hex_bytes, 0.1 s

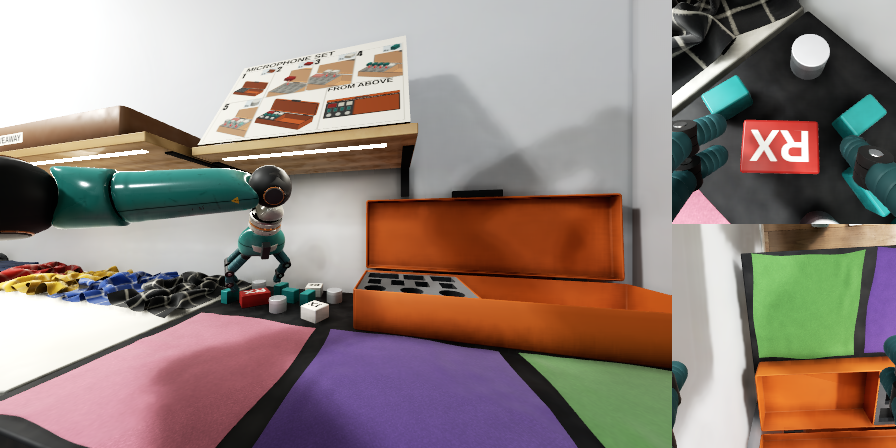R 386 -159 121, 0 100 0, -97 0 26, 126, tips 0 -75 146, 12 74 147, -12 74 147. L -180 125 508, -29 81 51, 88 1 48, 76, tips 0 47 146, 12 -46 147, -12 -46 147. Base. Head 15 0. Camera 182, 0 0 100, 100 0 0

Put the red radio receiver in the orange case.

8008008008008008000008008008008008008008008008007F38078258008008007398007AF800800845800800845800800800800800800
